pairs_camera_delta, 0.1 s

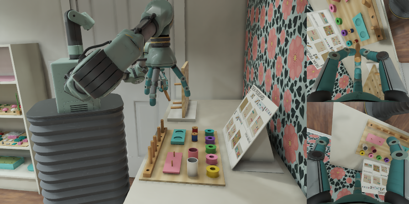R 29 -23 759, 5 96 27, 37 -26 89, 142, tips 0 -82 147, 71 41 147, -71 41 147. L 57 -72 1279, 40 91 -12, -89 42 19, 11, tips 0 13 146, 12 -7 145, -12 -7 145. Base. Camera 530, -5 -96 -26

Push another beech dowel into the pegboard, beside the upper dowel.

R: position x=+0 y=+0 z=+0 rotation rx=-0.1 ry=+0.0 rz=+0.0 thumb thumb_x=+0 thumb_y=+0 thumb_z=+0 index index_x=+0 index_y=+0 index_z=+0 | L: position x=+12 y=-47 z=+49 rotation rx=-4.8 ry=+2.4 rz=-7.7 grip=-11 thumb thumb_x=+0 thumb_y=-8 thumb_z=-4 index index_x=-10 index_y=+6 index_z=-6 middle middle_x=+11 middle_y=+6 middle_z=-6 | base forward=+0 left=+0 turn_left=+0.0
